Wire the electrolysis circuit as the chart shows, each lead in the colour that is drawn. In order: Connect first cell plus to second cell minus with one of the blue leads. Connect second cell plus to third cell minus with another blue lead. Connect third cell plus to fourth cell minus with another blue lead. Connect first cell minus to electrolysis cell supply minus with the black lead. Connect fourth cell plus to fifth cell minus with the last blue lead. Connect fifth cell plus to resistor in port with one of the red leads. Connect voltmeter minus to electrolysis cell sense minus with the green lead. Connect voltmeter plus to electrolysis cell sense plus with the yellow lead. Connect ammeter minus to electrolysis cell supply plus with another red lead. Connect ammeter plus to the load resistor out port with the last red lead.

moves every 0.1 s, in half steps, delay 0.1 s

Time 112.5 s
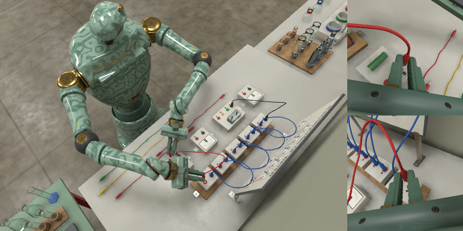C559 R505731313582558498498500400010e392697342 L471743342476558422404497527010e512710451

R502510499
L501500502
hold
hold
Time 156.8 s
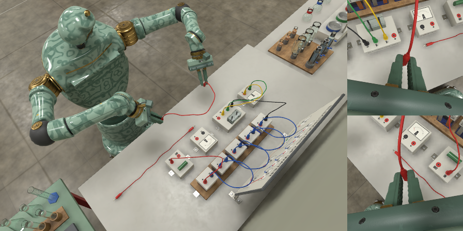C559 R464719374561579508515499401010e363673342 L514719420517579441403502474010e490690521

R594530515503514475500 L533528458474480495500
R596538511502512477500 L535536455478482495500
R594546508500510481500 L536544452482484494500
R592550504498510482500 L535548450485484495500
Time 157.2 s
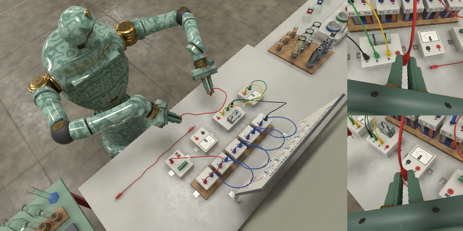C559 R485726376574567504505500400010e375683347 L522726411529567431408499461010e491695520

R589552504499510484500 L534550453487486494500
R579554503499508487500 L531550459488488496500e507526463
R566554499498506489500 L527552464491490496500e505524466
R542552495497504492500 L519552477495494496500
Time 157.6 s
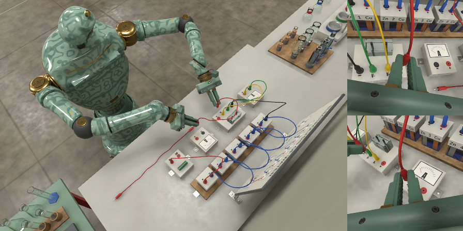C559 R503738377580559499500499400010e388695358 L529737401537559428412497452010e493701512

R519550493 L510550486
R507532496 L506530494499498498500
hold
L498498501
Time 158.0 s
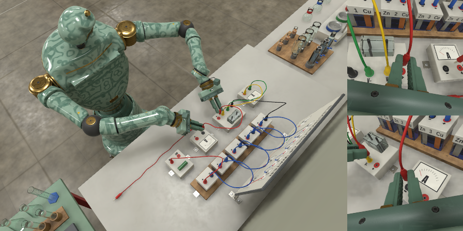C559 R507746376582557498498499400010e392703364 L532746398540557428413498450010e493706508

hold
hold
hold
hold
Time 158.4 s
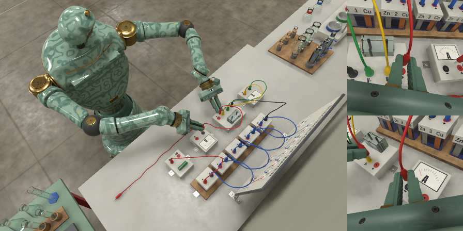C559 R507746376582557498498499400010e392703364 L532746398540557428413498450010e493706508

hold
hold
hold
hold
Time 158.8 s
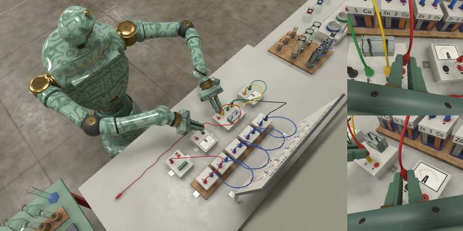C559 R507746376582557498498498400010e392703364 L532746398540557428413498450010e493706508

hold
R495518503 L495516503
R491536505 L490532506
R496534505 L493530504
R501520502 L499518498
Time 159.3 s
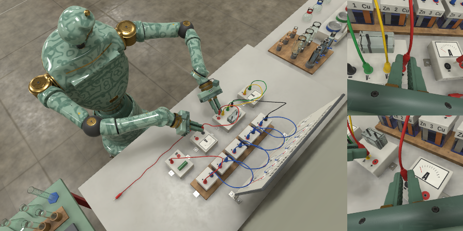C559 R507750377582557498498498400010e392705364 L531749399540557428413498450010e493707508

R504512502 L500514496
R504514502 L500514496
R501518502 L500516500
R498518501 L499516503
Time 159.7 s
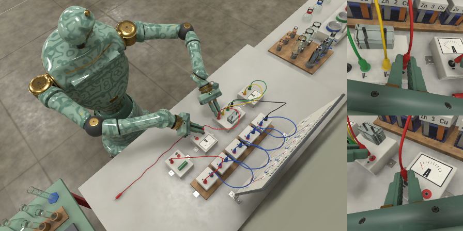C559 R507754377582557498498499400010e393708366 L531753398540557428413498450010e492709507

L498512501
R497510499
hold
R498506501
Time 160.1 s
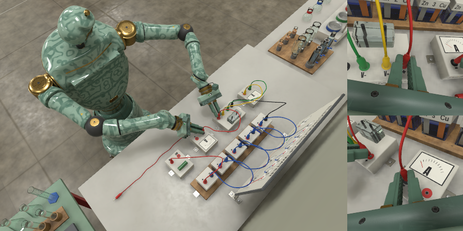C559 R507756377582557498498498400010e392709366 L531755398540557428413498450010e492711507

R498508501 L498506501
R498516501502502503500 L498516501504500502500
R498526501503502505500 L498526501505500504500
R498532501503500508500e508502509 L499532503506500506500
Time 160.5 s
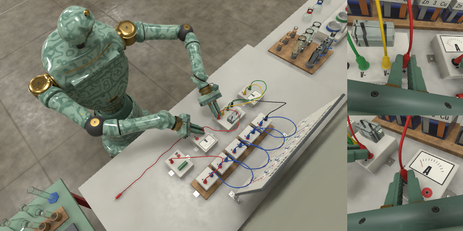C559 R507757377583556497498499400010e393710367 L531756398540557428413498450010e492711506

R498538501504500510500 L499536503
R500532500 L498536501509500506500
hold
R498528501501500509500
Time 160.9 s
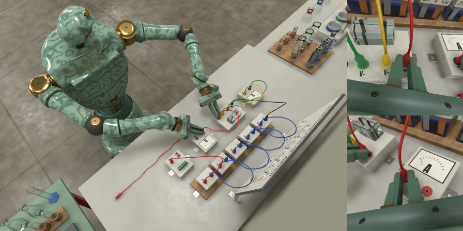C559 R507758377582557498498500400010e393710368 L531757398540557429413498450010e492712506

L499528503
R498526501 L499526503506500506500
R498512501500500504500 L499512503504500502500e502494499
R498498501499500503500 L499498503501500502500e502490503
R498494501 L498496501500500500500e500492504
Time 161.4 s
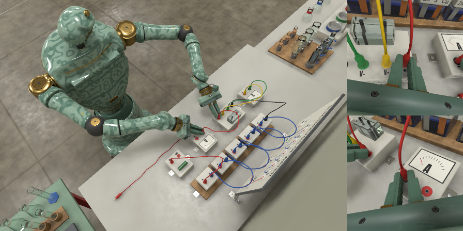C559 R507758377582557498498499400010e393710367 L531757398540557428413498450010e492711506

hold
R498494501499502498500
hold
hold
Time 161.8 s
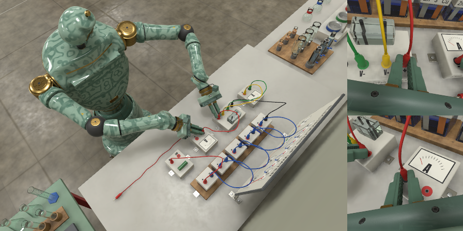C559 R507758377582558497498499400010e393709367 L531757398540558429413498450010e492711506

R498496501
R498498501500498500510 L498498501500500500510
R498498501500498500508 L498498501500500500508
hold
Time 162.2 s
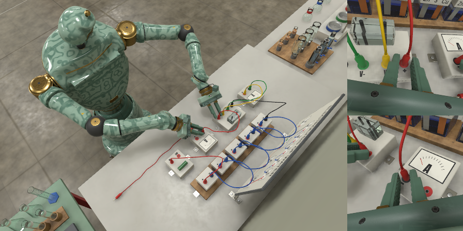C559 R507758377582558498498499400019e393709367 L531757398540558429413498450019e492710506

hold
R497498499 L498498504
R484476501 L492478514
R469456500 L485456526
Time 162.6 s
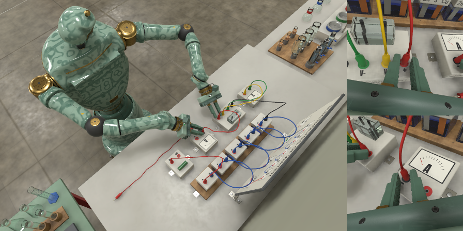C559 R507758378582558498498499400018e393709366 L530756399540558429413498450018e492710507

R460450496499500503500 L478452525506504499500
R454458491496496509500 L474462519515510498500
R446478477493492519500 L475478506522514498500
R440494464489488528500 L475490497528518497500
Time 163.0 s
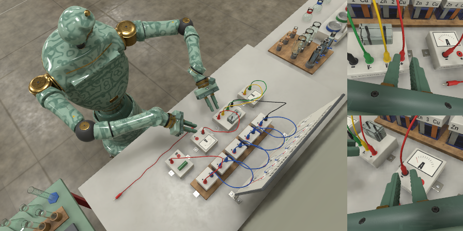C559 R498748376579561498500497400018e387702357 L526747403537562431411503454018e492705512

R441502459488488531500 L473498491530520495500
R443506460488488531500 L475502490530520495500
R444506462490488530500 L477504489532518494500
R445504461490488530500 L475504487532518494500
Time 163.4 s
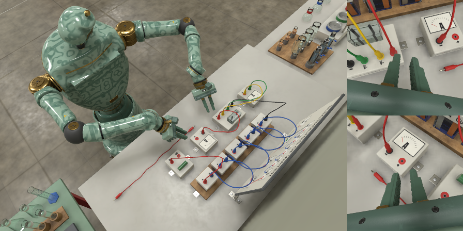C559 R485748367564576498510489401018e382692351 L520747401530575441406514470018e494700506

R444506459490488530500 L477504489532520494500
R445506461490488530500 L475504490530520495500
R444504459489490528500 L475504490530518495500
R443504460489490528500 L477504489532518494500
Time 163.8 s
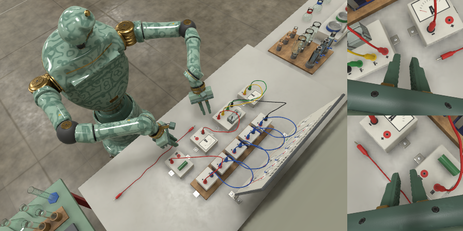C559 R474750358547588497521486403018e378686349 L515748398525586456403522488018e495696496

R443504460490488530500 L477504489532520494500
R443506458488488531500 L478504490532520494500
R443504458487490529500 L478504490530518495500
R441502459489490528500 L478504490529518494500
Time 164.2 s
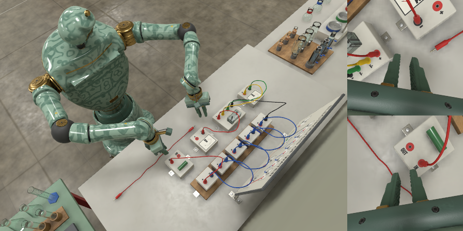C559 R461751349527596493533484407018e376681348 L510750395524594474404527509018e495691483

R440504457489490528500 L477502489531518493500
R442504456489488528500 L477502489532518494500
R440502457489488528500 L477502489532518494500
R440502457489490528500 L477502489530520495500
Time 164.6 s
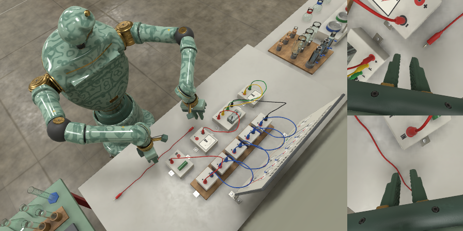C559 R448752339508599487544484412018e374678347 L505751393525597493408526528018e492686470

R439500455487490529500 L477500489530520495500
R439500455488490531500 L478500488532518494500
R438500454490490530500 L478500488532518494500
R437500452489488528500 L475498487530518495500
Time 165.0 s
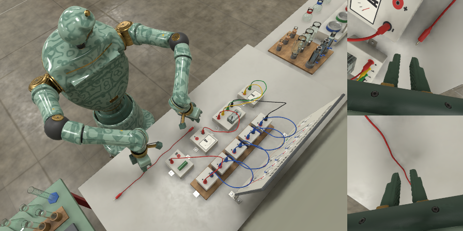C559 R435752330488597479554488417018e374674348 L500752390529595511414520547018e486682456

R435500448487488529500 L474498485530518495500
R432502448488488531500e490506492 L474502485531520493500
R434508451489490528500e488520484 L475508483531520493500
R440518452488490526500e485528483 L472516482530518495500
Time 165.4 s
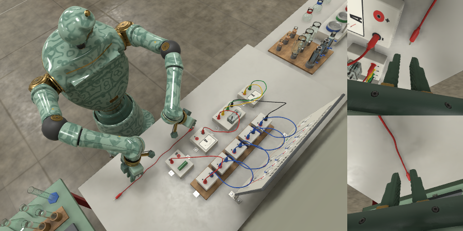C559 R421752318470590469563494423018e372673347 L494752387535589528423511563018e476681442

R446526458489490523500e488534484 L471526480526516496500
R454534467493492519500e492534486 L474532481521514496500
R474524481496496512500e499524494 L484522489512508497500
Re502510499
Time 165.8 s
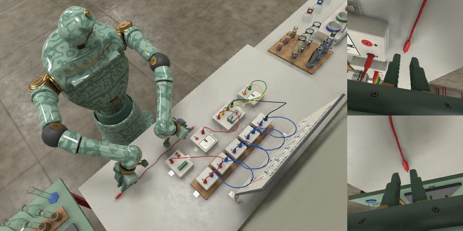C559 R410758310459583461569500427018e369680343 L488758382541582539431500572018e463687430

L499498503
hold
hold
hold
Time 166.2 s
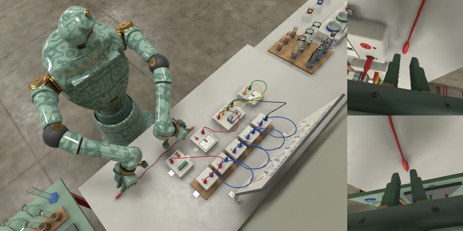C559 R410759310458582461569500427018e369681343 L488759383542582539431500573018e462688429

R498498501 L501500502
hold
L501500502
R500500500
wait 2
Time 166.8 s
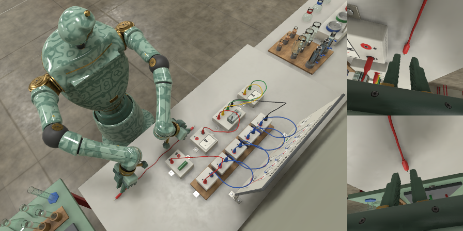C559 R410759310458582461569500427018e369681343 L489759383542582539431500573018e462688429

R490516492 L506516510
R480532482 L514534519
R481534481 L516536518
R484528486 L513528513
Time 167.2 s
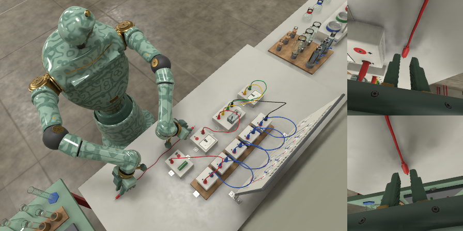C559 R407763307458582461569501427018e368683342 L491764385542582539431500573018e464690430

R486522490e488522491 L510522513
R488520491e488524491 L509520511
R494512494 L506512506501500502500
R497504499
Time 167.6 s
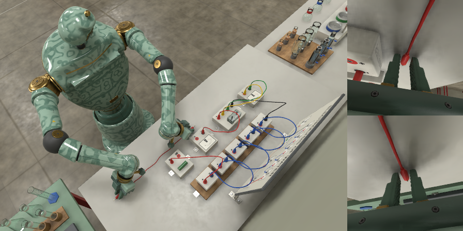C559 R405768305458582461569501427018e366688340 L493769387542582540431500572018e466693432

hold
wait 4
R501496502
hold
hold
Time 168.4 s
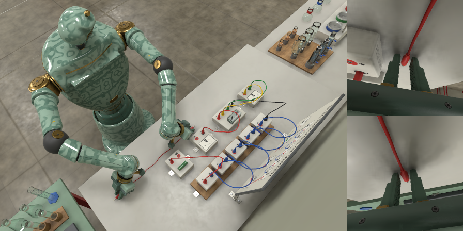C559 R405768305458582461569500427018e366689340 L493769387541582540431500573018e466694432

hold
R498498501500498500482 L498500501500500500482
hold
hold
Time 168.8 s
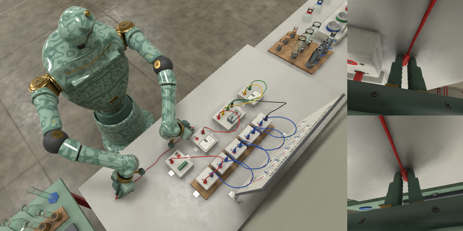C559 R405768305459582461569500428010e366688340 L493769387541582540431500573011e466694432

hold
R501482502502504496500 L498482501497498502500
R503450505507508489500 L497450502491492508500
R505422511512510485500 L497422502485488514500
R505412511516512483500 L494414501483486515500
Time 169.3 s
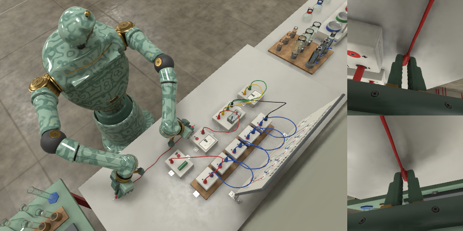C559 R406764305461584464567500426010e363685339 L493764387538584538430500571010e468690434

R507414512516514481500 L496414500482484516500
R509418515515514479500 L497416502480482517500
R513422520516516476500 L496424505476480517500
R516430526516516473500 L494434506474480516500
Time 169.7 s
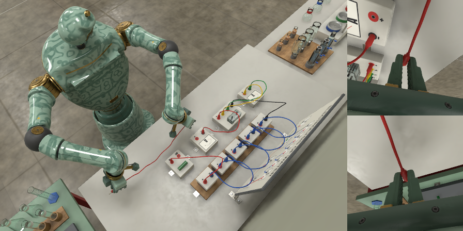C559 R407745308471593477560499420010e356675338 L492745387524593529422501562010e474677442

R520438528516516473500 L494440506474480516500
R521444527516516473500 L496444505473480517500
R522448529514518473500 L498448504472480515500
R525452529514518473500 L497454502472480512500
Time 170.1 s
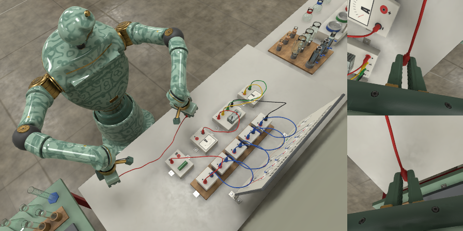C559 R412732313488599491549498413010e349671337 L491732388509599512413502549010e481672453

R530458529513516471500 L497460499472480512500
R534464528513516471500 L501466497470482512500
R538470528512516469500 L503472493470482512500
R541474529510516470500 L505476492470480509500
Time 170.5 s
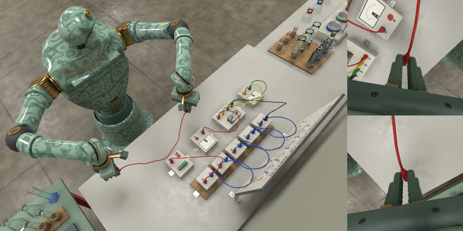C559 R418723319509600501537498407010e343671336 L491722388500600491406503535010e487672465

R544480529509518469500 L505482490469480507500
R547486527509518469500 L507486489469482507500
R552492527507516470500 L509492488468482506500
R555494527506516468500 L509496485470480505500
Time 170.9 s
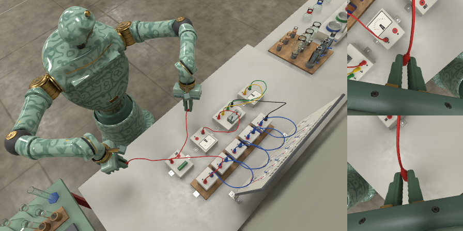C559 R428718325531595505523497403010e340675334 L493718385496595469402503520010e491676474

R556498529506518468500 L511500484469480503500
R557502528504518469500 L511502484469480503500
R562508528504516469500 L510508482467480504500
R566512530503518467500 L512514481467480504500
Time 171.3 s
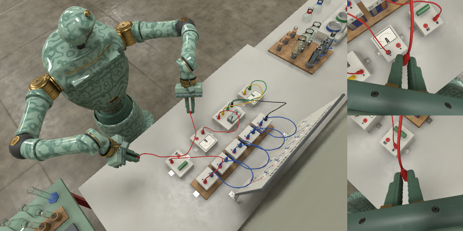C559 R441718331552585503510497401010e340682333 L496718382501585448400503504010e494684482

R572522533502518468500 L514524477469480503500
R578534539501516471500 L513534475469480500500
R581548539499516472500 L512546474471482499500
R581558539499514475500 L510554475476484499500
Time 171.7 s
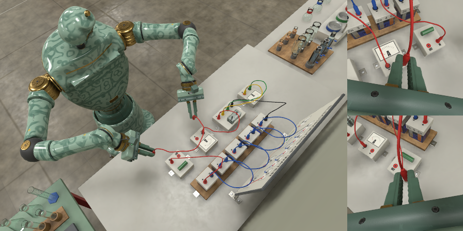C559 R456723338570571497496499400010e346691333 L499723377509571430401500488010e495693487

R574564536497512480500 L509558476481486500500
R564566531497512483500 L508560479484488501500
R547564523497508488500 L506558482487490498500
R525560510499504494500 L503558489
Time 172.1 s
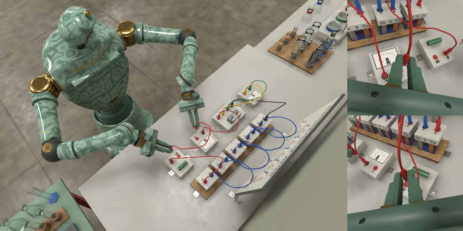C559 R472736346579560489487499401010e358703337 L502736372517560422403498477010e494705487

R509546499 L500544496497498499500
R502522499 L500520500
hold
hold
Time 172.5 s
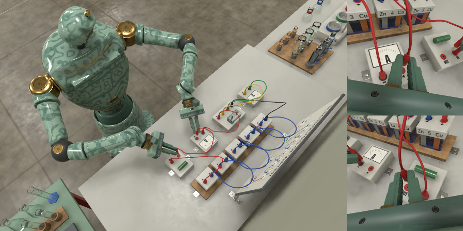C559 R476746347581557487485499401010e361710340 L502746370520557420403498475010e493711486

hold
hold
hold
hold
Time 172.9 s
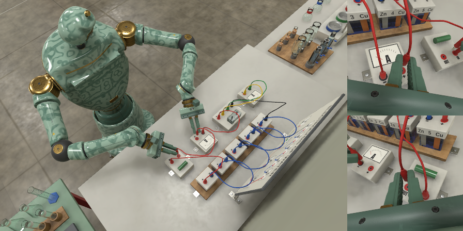C559 R476746347581558487485499401010e361710340 L502746370520558421403498475010e493711486

hold
hold
hold
hold
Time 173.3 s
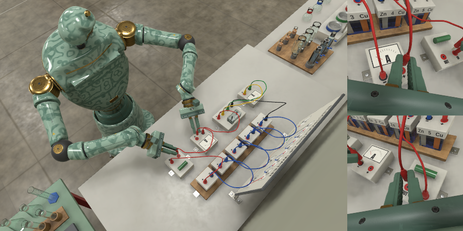C559 R476746347581558487485499401010e361710340 L502746370520558421403498475010e493711486

hold
R496520505 L496516505
R495540510 L494532506
R498536508 L494532501
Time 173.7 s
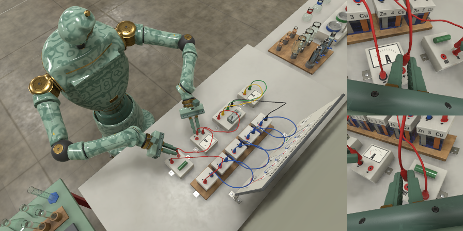C559 R476747347581558487485499401010e361711340 L502747371520558421403498475010e493712487

R504522502 L498520497
R506514501 L497514495
R504514502 L500514496
R501516502 L499516498
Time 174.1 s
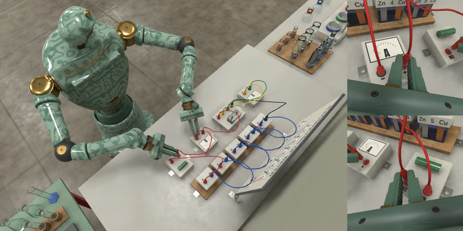C559 R476754348581558487485499401010e361715342 L501753370519558421403498475010e492715486

R498516501 L499516503
R498514501 L498512501
hold
L498504501
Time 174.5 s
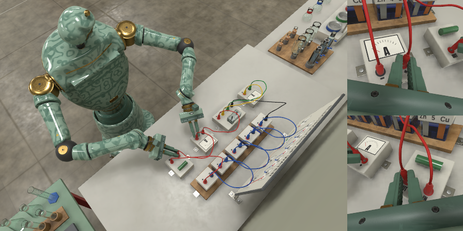C559 R476756349581557487485499401010e361717342 L502755370520557420403498474010e491717486

hold
R498508501 L498504501
R498516501 L498514501504500502500
R498526501503500505500 L498524501
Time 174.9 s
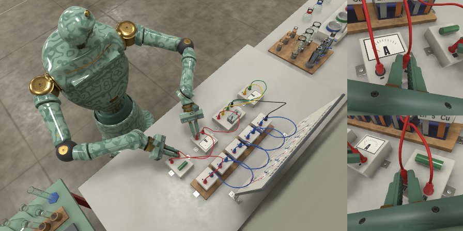C559 R476756349581557487485499401010e361718342 L502756370520557420403498474010e491717486

R500534500503500508500 L498530501507500503500
R500538500504500510500 L498534501508500505500e499498491
R500536500 L498528501
R500530500
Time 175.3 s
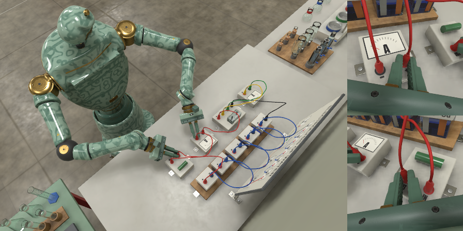C559 R476758349581557487485499401010e362719343 L502757370520557421403498474010e491717485

hold
hold
hold
hold
R498514501501502506500 L498512501504500502500
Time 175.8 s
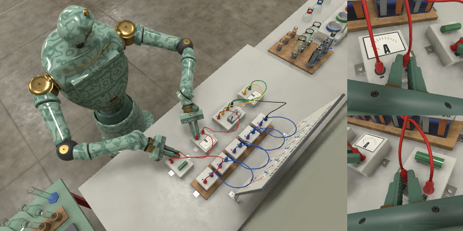C559 R476758349581557487485499401010e362719343 L502757370520557420403498474010e491717485

R498498501499502503500 L498498501503500501500
R500496500501500502500 L498496501
L498494501500500500500
hold
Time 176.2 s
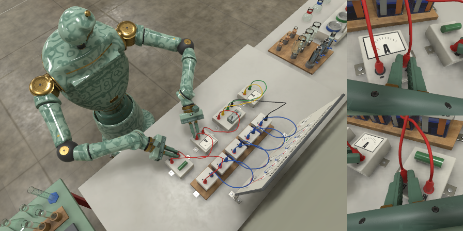C559 R476758349581557487485499401010e361719343 L502757370520558421403498474010e492717485

hold
L498496501
R498498501500500500510 L498498501500502500510
R498498501499500498508 L498498501500502500508
